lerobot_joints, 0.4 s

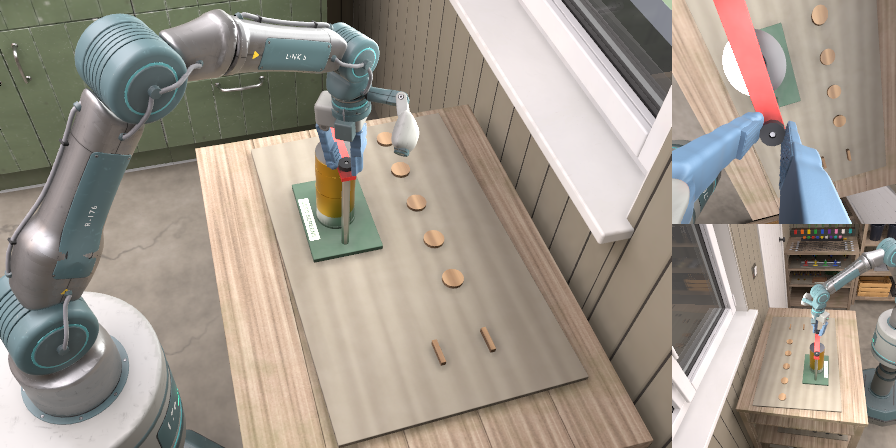R joints -37 29 89 -3 61 150, 509 347 256, 5 -2 -100, 93 -36 6, 27. Torso joints 200. Base. Camera 439 -571 1182, 3 64 -77, 100 -4 0
{"j1.pos": -37.1, "j2.pos": 28.6, "j3.pos": 88.8, "j4.pos": -3.1, "j5.pos": 60.6, "j6.pos": 149.7, "grip.pos": 30, "t1.pos": 200.0, "forward.pos": 0.0, "left.pos": 0.0, "turn_left.pos": 0.0}

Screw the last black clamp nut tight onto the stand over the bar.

{"j1.pos": -37.1, "j2.pos": 28.7, "j3.pos": 88.7, "j4.pos": -3.4, "j5.pos": 61.1, "j6.pos": 158.9, "grip.pos": 18, "t1.pos": 200.0, "forward.pos": 0.0, "left.pos": 0.1, "turn_left.pos": 0.0}
